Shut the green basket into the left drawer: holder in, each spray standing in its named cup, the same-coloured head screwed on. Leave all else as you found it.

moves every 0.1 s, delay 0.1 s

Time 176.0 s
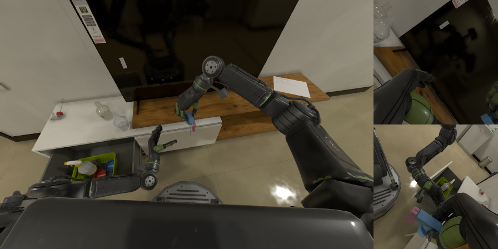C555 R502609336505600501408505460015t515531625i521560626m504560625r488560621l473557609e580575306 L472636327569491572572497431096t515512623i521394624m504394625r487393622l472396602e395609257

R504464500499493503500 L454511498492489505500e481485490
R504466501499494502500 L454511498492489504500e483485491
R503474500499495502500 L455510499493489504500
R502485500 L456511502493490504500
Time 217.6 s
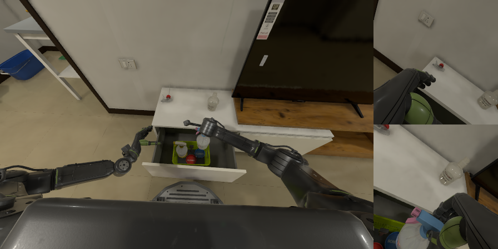C556 R529667350500600500528500596014t515532625i521561626m504561626r487563620l473558609e586610282 L458653337579535550553500415096t515511623i521396624m504396625r487395622l472398604e382593262

R500541499e489510494
R501538500
R500534500
R500529499
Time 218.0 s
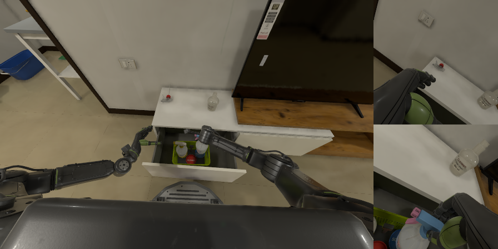C556 R529687350500600500528501596014t515532625i522561626m504561626r487563620l473558609e579615279 L458652337579535550553500415096t515511623i521396624m504396625r487395622l472398604e382593262

R501523499
R500518500
R500513500
R500508500
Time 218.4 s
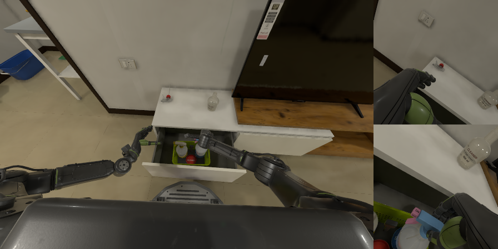C556 R529696350500600500528500596014t515532625i522561626m504561626r487563620l473558609e575617278 L458652337579535550553500415096t515511623i521396624m504396625r487395622l472398604e382593262

R501505500
hold
hold
hold
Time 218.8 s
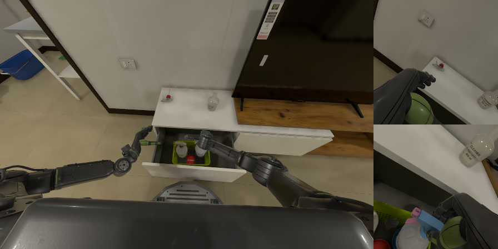C556 R529698350500600500528500596014t515532625i522561626m504561626r487563620l473558609e574618278 L458652337579535550553500415096t515511623i521396624m504396625r487395622l472398604e382593262

hold
hold
hold
R501499500
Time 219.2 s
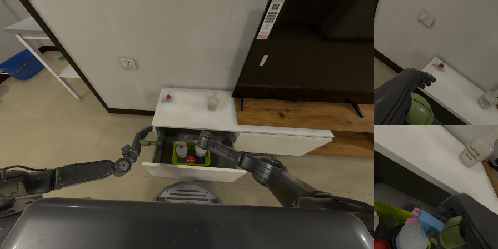C556 R529698350500600500528500596014t515532625i522561626m504561626r487563620l473558609e574618278 L458652337579535550553500415096t515511623i521396624m504396625r487395622l472398604e382593262

hold
hold
hold
hold
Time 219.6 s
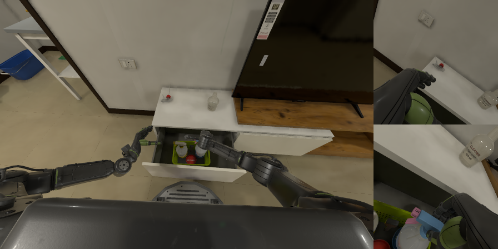C556 R529698350500600500528500596014t515532625i522561626m504561626r487563620l473558609e574618278 L458652337579535550553500415096t515511623i521396624m504396625r487395622l472398604e382593262

hold
R500501500500501500500
R500504500500503500500
R500506499500503500500t500520493i499488495m501490496
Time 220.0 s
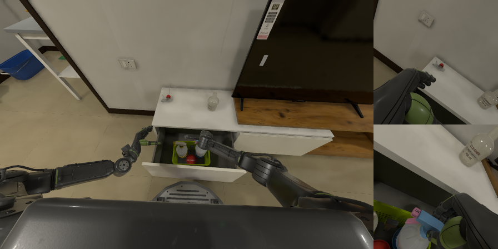C556 R529699350500600500529500596014t515532625i522561626m504561626r487563620l473558609e573618278 L458652337579535550553500415096t515511623i521396624m504396625r487395622l472398604e382593262

R501508499500502500500
R501510500500502500500
R500511500
R500510499
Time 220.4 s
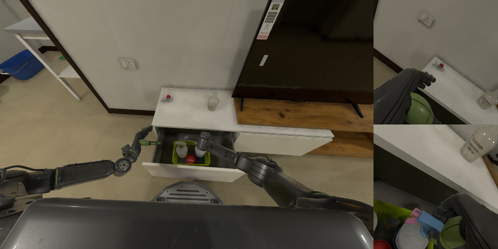C556 R529704350500600500533500594014t515531625i521560625m505561626r487563620l473558609e569619277 L458652337579535550553500415096t515511623i521396624m504396625r487395622l472398604e382593262

R500508499
R499507499
R500504499
R501502499
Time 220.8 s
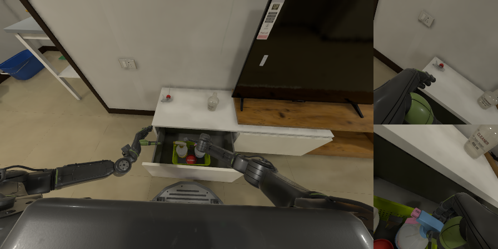C556 R529707349500600500533500594014t515531625i521560625m505561626r487563620l473558609e567619277 L458652337579535550553500415096t515511623i521396624m504396625r487395622l472398604e382593262

hold
hold
R501501499t500516495i499492497m500493497
Rt500505499i500497499m500498499
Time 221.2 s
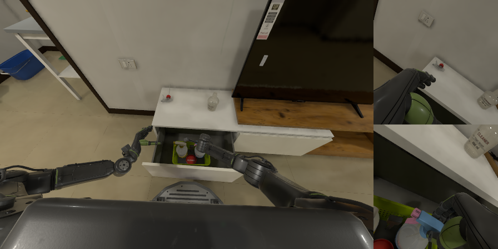C556 R529707349500600500533500594014t515531625i521560625m505561625r487563620l473558609e566620277 L458652337579535550553500415096t515511623i521396624m504396625r487395622l472398604e382593263

Rt500499500i500501500m500501500r500501500l500501500
Rt500497500i500503500m500503500r500504500l500504500
Rt500496500i500505500m500505500r500506500l500506500
Rt500491499i500511500m500511500r500509501l500510500
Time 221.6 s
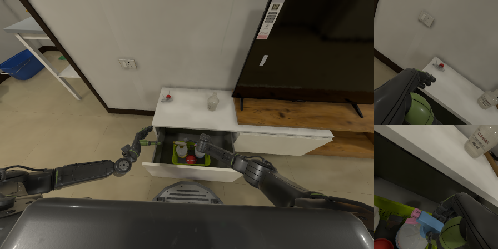C556 R529707349500600500533500594020t515528625i521562625m505563625r487565620l473560609e566620277 L458652337579535550553500415096t515511623i521396624m504396625r487395622l472398604e382593263

Rt500493500i500508501m500508500r500505501l500510500
Rt500497500l500510500
hold
hold
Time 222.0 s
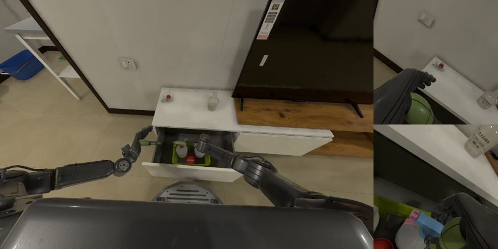C556 R529708349500600500533500594035t515521625i521571626m505571625r487572621l473572609e566620277 L458652337579535550553500415096t515511623i521396624m504396625r487395622l472398604e382593263

hold
R500498500
hold
R500495500e505497503
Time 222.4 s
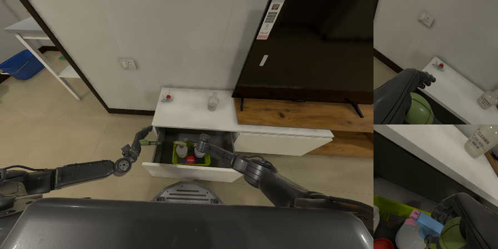C556 R529707349500600500533500594035t515522625i521571626m505572625r487572621l473574609e566620277 L458652337579535550553500415096t515511623i521396624m504396625r487395622l472398604e382593262

R501490500
R501482500m499500500
R500476499
R500468500
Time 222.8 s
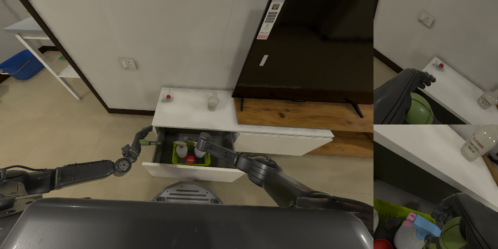C556 R529702349500600500533500594035t515522625i521571626m504572625r487572621l473574609e570619278 L458652337579535550553500415096t515511623i521396624m504396625r487395622l472398604e382593262

R501460500
R501454499500499500500e522490504
R500450498500498500500e522488506
R499449496500495500500e521487506
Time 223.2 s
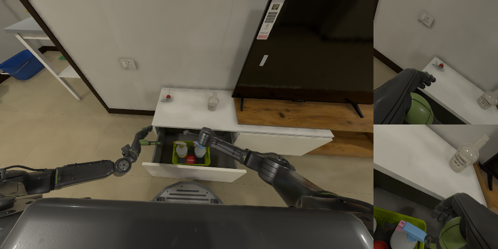C556 R529684349500600500532500595035t515522625i521571626m504571625r487572621l473574609e579616278 L458652337579535550553500415096t515511623i521396624m504396625r487395622l472398604e382593262

R498450493499492500500e521487505
R497450490499489500500e522485505
R497451487500487500500e521484505
R496451486500486500500e520483505
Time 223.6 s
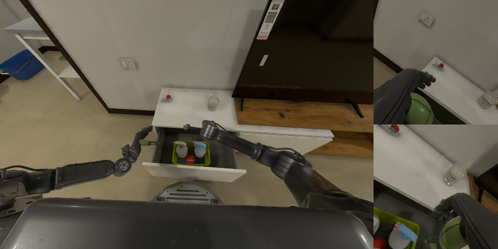C556 R528659345500600500517499599034t515522625i521571626m504571625r487572621l473574609e590608281 L458652337579535550553500415096t515511623i521396624m504396625r487395622l472398604e382593262

R496452486499485500500e518483506
R496452486499485500500e516482507
R496452486500485500500e514481508
R496451486500485500500e512480509
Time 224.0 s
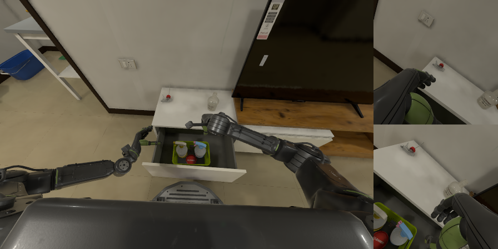C556 R526641339500600500497500600034t515522625i521571626m504571625r487572621l473574609e596603283 L458652337579535550553500415096t515511623i521396624m504396625r487395622l472398604e382593263

R496452487499486500500e510480510
R496457488499487500500e507481510
R497463490500489501500e506482509
R498474492500492501500e504488506
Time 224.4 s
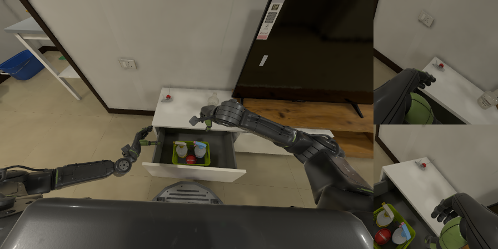C556 R524621334500600500476500597034t515522625i521571626m504571625r487572621l473574609e600594287 L458653337579535550553500415096t515511623i521396624m504396625r487395622l472398604e382593263

R499483495499495500500
R500492498
R500497500
hold
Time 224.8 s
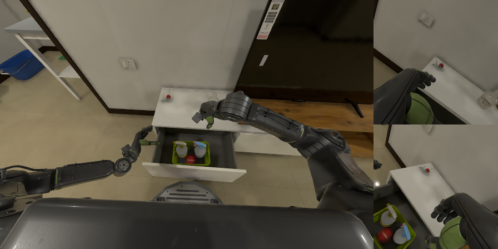C556 R523615332500600500470500595034t515522625i521571626m504571625r487572621l473574609e601590289 L458652337579535550553500415096t515511623i521396624m504396625r487395622l472398604e382593263

hold
B499501498
B497506492
B495513482
R499499499 B492520473
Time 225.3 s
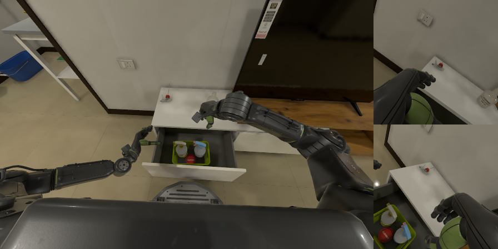C556 R523615331500600500472500596034t515522625i521571626m504571625r487572621l473574609e600590287 L458652337580535549552500415096t515511623i521396624m504396625r487395622l472398604e380593264

B489527464
B486534455
B485539448
B483544442
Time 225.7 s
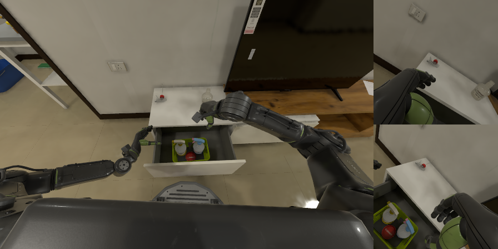C555 R523608328500600500472500596034t515522625i521571626m504571625r487572621l473574609e601583287 L458645334580535549553500415096t515511623i521396624m504396625r487395622l472398604e382586258

B482549435
B480553429
B480555425
B479558423
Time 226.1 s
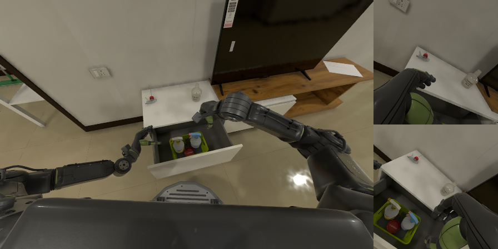C555 R521613329500600500473500596034t515522625i521571626m504571625r487572621l473574609e599588289 L456650336580535548552500414096t515511623i521396624m504396625r487395622l472398604e380591261

B479560421
B478561419
B478560420
B479559421
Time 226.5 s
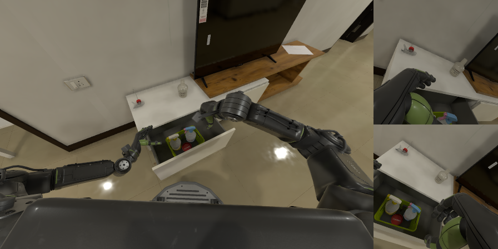C555 R518614330500600500476500597034t515522625i521571626m504571625r487572621l473574609e594589283 L454651339582535546549500413096t515511623i521396624m504396625r487395622l472398604e374592268

B480557423
B480555426
B481551432
B482548437
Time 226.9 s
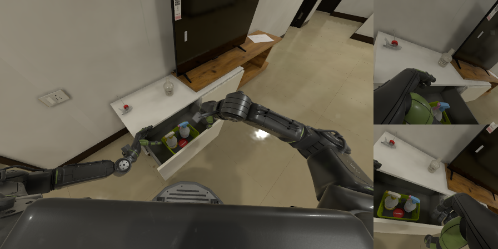C555 R521612331500600500471500596034t515522625i521571626m504571625r487572621l473574609e600587291 L456649337580535550553500415096t515511623i521396624m504396625r487395622l472398604e381590261

B483543442
B485537449
B488531458
B490525466
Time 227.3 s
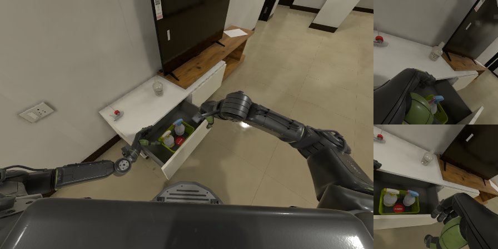C555 R522614331500600500470500596034t515522625i521571626m504571625r487572621l473574609e601589291 L457651337579535550554500416096t515511623i521396624m504396625r487395622l472398604e382592261

B492519474
B495512484
B498505493
B498507494
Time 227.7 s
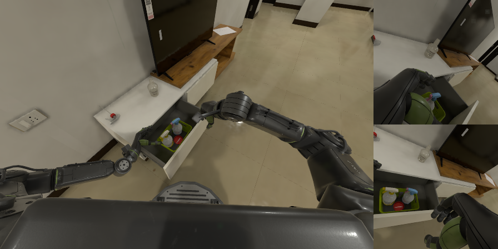C555 R523611331500600500470500595034t515522625i521571626m504571625r487572621l473574609e602587289 L458649336579535551554500416096t515511623i521396624m504396625r487395622l472398604e383590261

B497518487
B495532477
B494545468
B493554461
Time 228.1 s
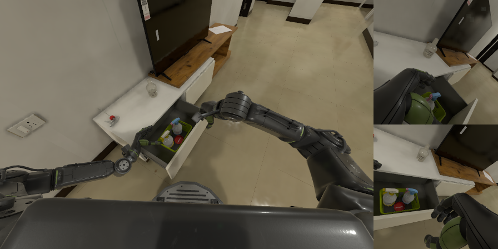C555 R518606329500600500473500596034t515522625i521571626m504571625r487572621l473574609e594581284 L453643336580535548552500414096t515511623i521396624m504396625r487395622l472398604e374584263

B493558458
B493559456
B493557458
B493551463
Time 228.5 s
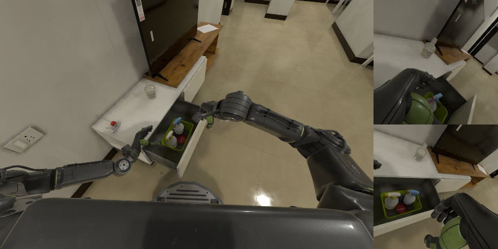C556 R518613327500600500472500596034t515522625i521571626m504571625r487572621l473574609e596588283 L454651334580535549552500415096t515511623i521396624m504396625r487395622l472398604e376592261

B495540471
B496528479
B498514489
hold
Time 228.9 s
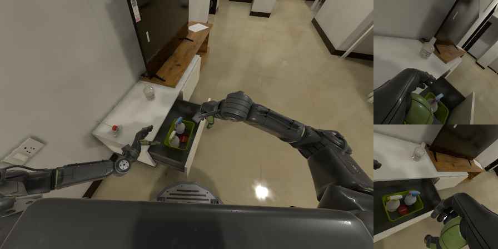C555 R521613331500600500470500595034t515522625i521571626m504571625r487572621l473574609e601588289 L456650336579535550554500416096t515511623i521396624m504396625r487395622l472398604e381591261

hold
hold
hold
hold
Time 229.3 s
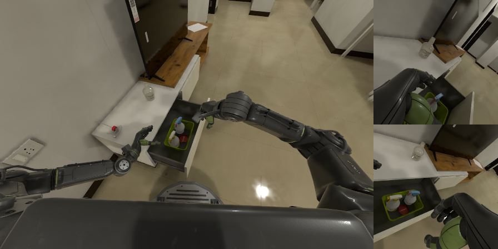C555 R520613331500600500469500595034t515522625i521571626m504571625r487572621l473574609e599588289 L455650336579535551554500416096t515511623i521396624m504396625r487395622l472398604e380591261

hold
hold
L500499500t500498501i500501501m500501500r500501500l500502501
L497499501500501503500t500484501i500515501m500512500r500512500l500510505
L492498503501502508500t500485501i500515501l500510505
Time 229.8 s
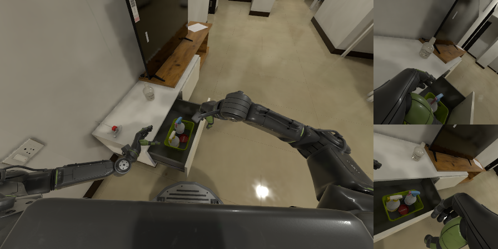C555 R521613332500600500469500595034t515522625i521571626m504571625r487572621l473574609e599588289 L455650336579535551554500416096t515510624i521396625m504396625r487396622l472400605e380591261

L485497505501504514500m500512500r500511500l500511503
L478496507502506520500t500491499i500508499m500512500r500511500l500512501
L472495509502508524500t500489500i500510500m500512500r500512500l500513500
L469496509502509528500t500488500i500511500m500512500r500512500l500513500
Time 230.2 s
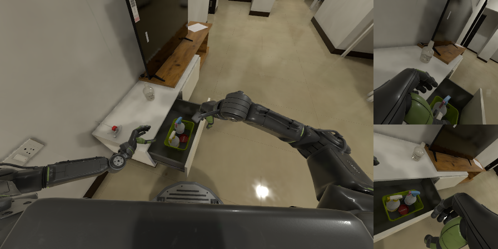C555 R521613332500600500469500595034t515522625i521571626m504571625r487572621l473574609e599588289 L447650339571552546546514413064t515493624i521414625m504413625r487412622l472416609e376583261

L468496510503509530500t500489500i500512500m500512500r500512500l500512500
L469496510503509529500t500490500i500512500m500512500r500512500l500506500
L468496510502509529500t500491500i500505500m500507500r500507500l500504500
L469496510502509530500t500497500i500506500m500505500r500506500
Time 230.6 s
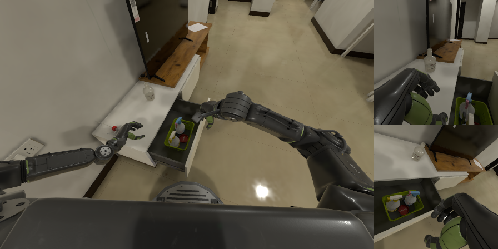C555 R521613332500600500469500595034t515522625i521571626m504571625r487572621l473574609e599588289 L434650343552575541527531409039t515481624i521427626m504427625r487426622l472429609e373575260

L469496510503510530500t500497500m500503500
L470497510503510529500t500498499i500503499m500501499
L470498510503509530500t501490498i500505499m500503499
L469498509503509530500t500497500i500502500m500501500
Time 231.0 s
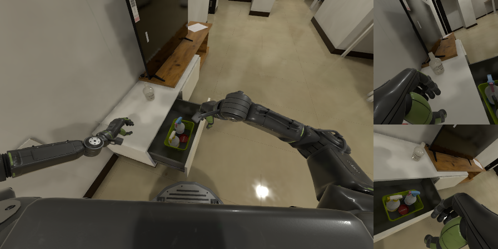C555 R521613332500600500469500595034t515522625i521571626m504571625r487572621l473574609e599588289 L419649347521590539498540408028t515476624i521433625m504432625r487432622l473430609e371569260

L469500510502508528500t501493499i500504500m500503500
L468504511502508526500t499503501i500498501m500500501
L467510512502507521500m500499500
L465515513502505517500i500497500
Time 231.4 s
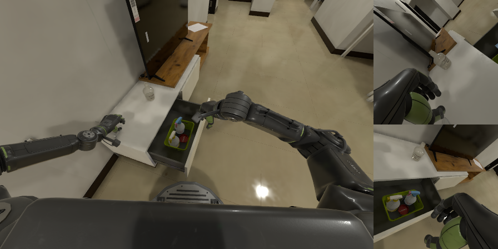C555 R521613332500600500469500595034t515522625i521571626m504571625r487572621l473574609e599588289 L402650352484590542467535412021t515470624i521435625m504434625r487432622l473430609e371567262

L463520515501504512500
L464522516501503509500t500501500
L466522514501502508500e509517511
L472519512501501506500e509516511
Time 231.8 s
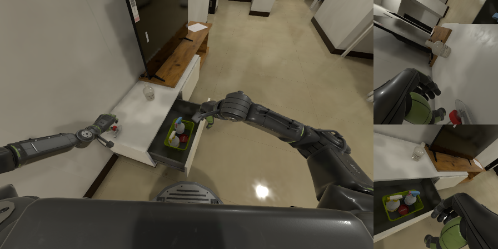C555 R521613332500600500469500595034t515522625i521571626m504571625r487572621l473574609e599588289 L387658358472585544458530415025t515473624i521433625m504432625r487432622l473430609e373571265

L480513509501501504500
L487508505501501503500
L494502502
L499499500500500501500
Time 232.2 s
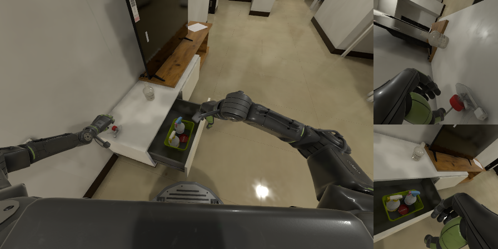C556 R521613331500600500469500595034t515522625i521571626m504571625r487572621l473574609e600588289 L377665362467583546454528416026t515474624i521433625m504432625r487432622l473430609e376577268

hold
hold
hold
L500499500
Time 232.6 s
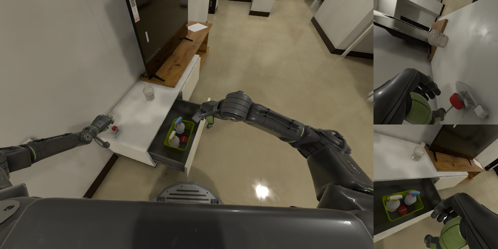C556 R521613332500600500469500595034t515522625i521571626m504571625r487572621l473574609e599588289 L377665362467583545454528416026t515474624i521433625m504432625r487432622l473430609e376577268

L499500500
L499502501500501499500
L497506503500502498500
L493510504499502498500
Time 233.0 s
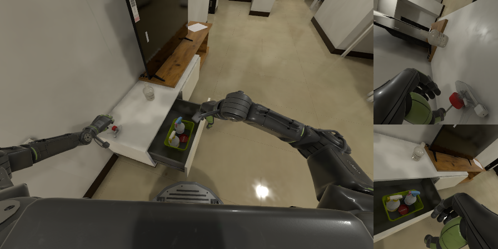C556 R521613331500600500469500595034t515522625i521571626m504571625r487572621l473574609e599588289 L376667363469583546453529416026t515474624i521433625m504432625r487432622l473430609e377579269

L492514505499502498500
L493515508499501498500
L494514508
L495511507500500499500
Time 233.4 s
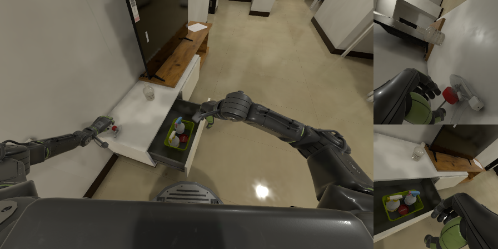C556 R521613332500600500469500595034t515522625i521571626m504571625r487572621l473574609e599588289 L373673366472585545452528417026t515474624i521433625m504432625r487432622l473430609e381582274

L497508505
L498505503
L499502502
hold
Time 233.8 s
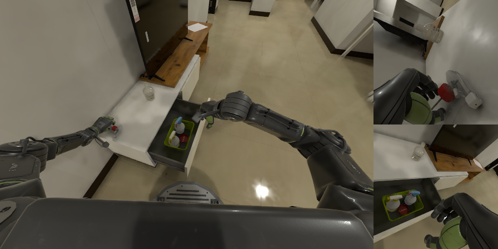C556 R521613331500600500469500595034t515522625i521571626m504571625r487572621l473574609e599588289 L371677368473585545452529417026t515474624i521433625m504432625r487432622l473430609e387586279

hold
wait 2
Rt500495500i500505500m500505500r500505500l500505500 Lt500495500i500504500m500504500r500506500l500505500
Rt500494500i500506500m500506500r500506500l500506500
Li500505500m500505500r500506500l500505500
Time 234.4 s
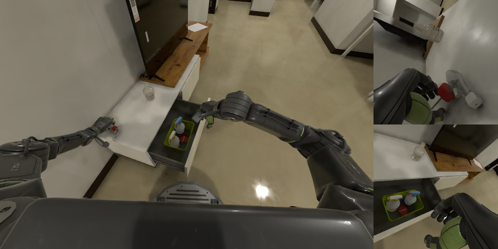C556 R521613331500600500469500595039t515520625i521573626m504574625r487574621l473576609e599588289 L371677368473585545452529417022t515471624i521435625m504434625r487435622l472433609e387586280

Lt500496500i500505500m500505500r500506500l500505500
Lt500496500i500505500m500505500r500506500l500505500
Lt500496500i500505500m500505500r500506500l500505500
Lt500496500i500505500m500505500r500506500l500505500
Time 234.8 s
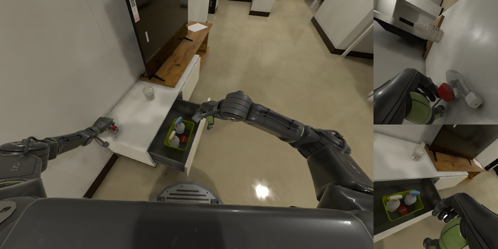C556 R521613331500600500469500595046t515516625i521577626m504577625r487577621l473580609e599588289 L371677368473585545452529417012t515467624i521440625m504440625r487441622l473438609e387586280

Lt500496500i500505500m500505500r500506500l500505500
Lt500496500i500505500m500505500l500505500
Lt500496500i500505500m500505500l500504500
L501498499t500495500i500504500m500504500l500503500
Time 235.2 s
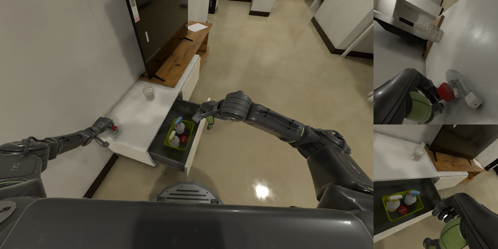C556 R521613331500600500469500595046t515516625i521577626m504577625r487577621l473580609e599588289 L371677368473585545452529417001t515462624i521446626m504446625r487448622l472444609e387586280

L501496499i500502500m500501500r500502499l500503500
L500493499t501493497i500504498m500501499r500504499l500505500
L501488499t501486494i499508496m500503498
L503483499t502481492i499511495m500504498r501502499
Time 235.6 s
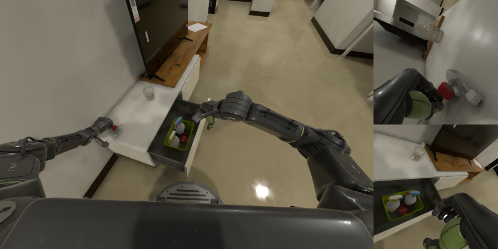C556 R521613331500600499469501595046t515516625i521577626m504577625r487577621l473580609e599588289 L371675368472585545452528417000t515459624i521448626m504449625r487451622l472450609e385584278

L508476498499501498500r501502499
L513470496498501495500t502483493r501502499
L521465495497500492500i499511496m501503499r500501500
L527463493496500490500
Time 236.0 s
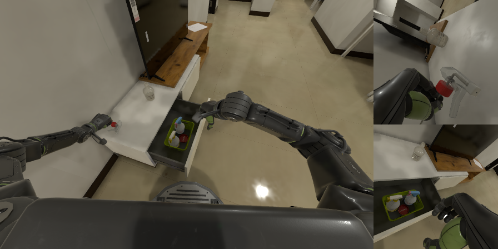C556 R521613331500600499469501595046t515516625i521577626m504577625r487577621l473580609e600588289 L376665367477587543453529417000t515457623i521448625m504450624r488452621l473451609e377575272

L531462492495500489500m501503498
L533464492495500488500t502483493i499512495r500502499
L537468491494501487500
L540473490494501486500
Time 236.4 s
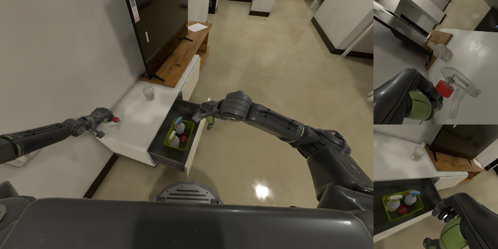C556 R521613331500600500469500595046t515516625i521577626m504577625r487577621l473580609e600588289 L388651364490592538458531415000t515457623i521448626m505450624r487451621l473451609e373568268

L542478490493500485500
L544482489493500484500
L545483489493501484500
L546484489493501484500
